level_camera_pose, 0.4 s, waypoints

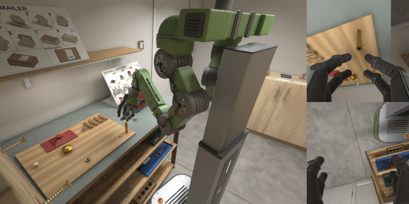R 528 545 1096, 0 100 0, -76 0 -65, 126, tips 18 -74 147, 18 74 147, -18 74 147, -18 -74 147. L -155 507 746, -39 88 -26, 55 0 -83, 25, tips 18 20 146, 18 -20 146, -18 -20 146, -18 20 147. Base. Camera 635, 1 48 88, 100 -3 0
R632636524500600500424500435126t500500500i500500500m500500500r500500500 L461627436461588474555500417025t500500500i500500500m500500500r500500500 B500500500

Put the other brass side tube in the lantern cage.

L461635436461588473556500417025i500499500
